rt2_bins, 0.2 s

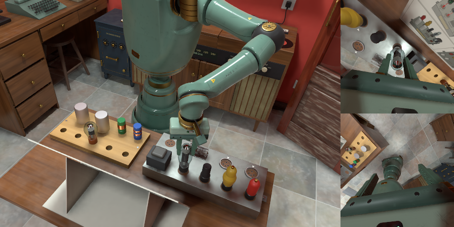R 397 -186 465, 0 0 -100, 0 -100 0, 110. L 335 543 130, 1 1 -100, 79 -62 0, 34. Base. Camera 761 914 768, -51 -55 -66, -76 65 6

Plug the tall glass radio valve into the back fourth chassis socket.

0 128 128 128 128 128 128 0 128 128 125 128 128 128 193 128 128 128
